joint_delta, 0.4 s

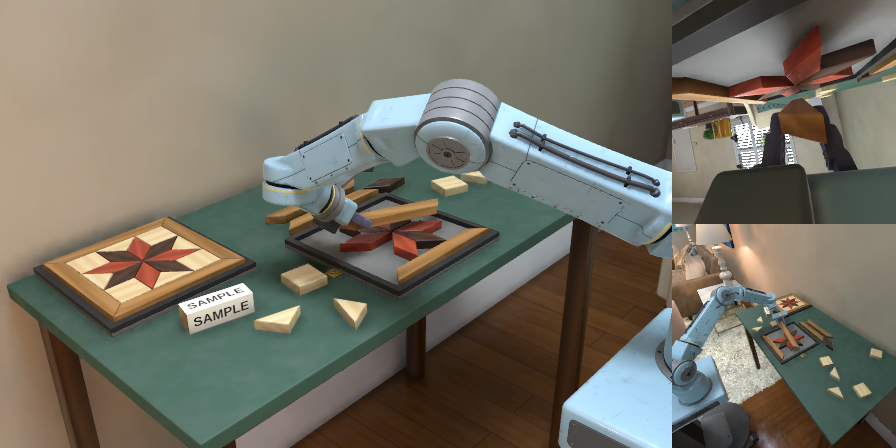R joints -36 61 -28 67 -50 95 -84, 645 103 81, -9 -77 -64, 99 -15 4, 29. Torso joints 462. Base. Camera -182 957 659, 65 -62 -44, -70 -71 -4

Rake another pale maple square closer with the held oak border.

R530426503484600542545492 T501 B500500500
